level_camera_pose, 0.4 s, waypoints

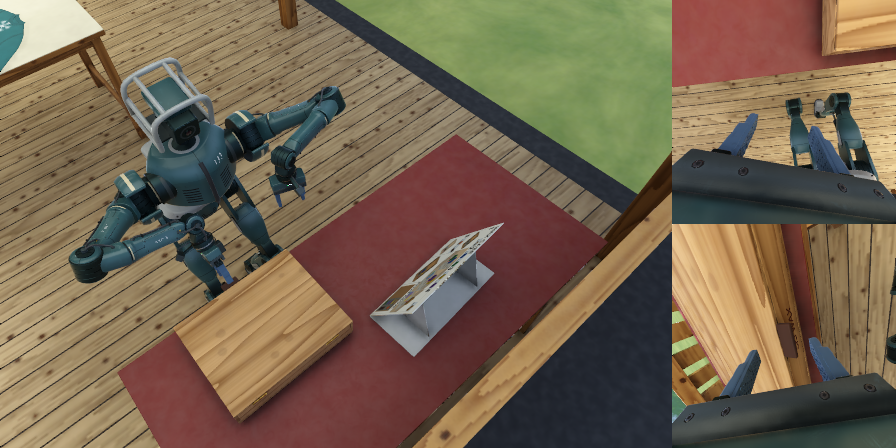R -405 1370 748, 35 85 -40, -54 53 65, 68. L -196 1302 1001, 0 100 -1, -94 0 -34, 71. Base. Camera 1485, -3 82 57, 100 3 0
R399843437535585460446553565068 L451826500500600499406500466071 B500500500

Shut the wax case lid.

R395829441535585460447553566082
